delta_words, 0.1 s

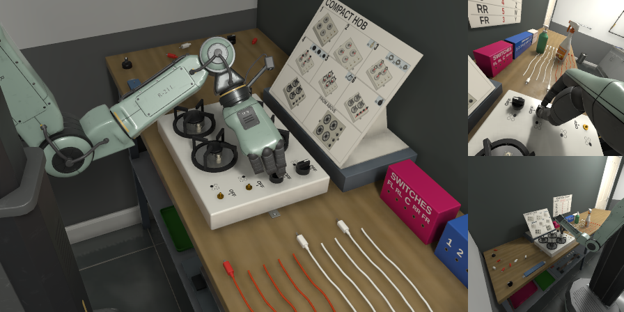R 93 659 747, 30 95 5, 31 -4 -95, 0, tips 20 43 149, 23 67 150, 8 54 76, -13 51 67. Base. Camera 1559, 0 64 77, 100 -1 0

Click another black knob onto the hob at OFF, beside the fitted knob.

R down 4 away 1 tipleft 1t501516495i502486495m500499501r500500500 B500500500
